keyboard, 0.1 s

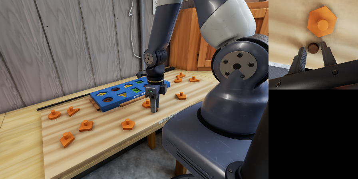R 71 336 519, 0 100 0, 45 0 89, 33. Base. Camera 372, -3 42 91, 100 6 0

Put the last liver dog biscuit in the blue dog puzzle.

> f1 x14
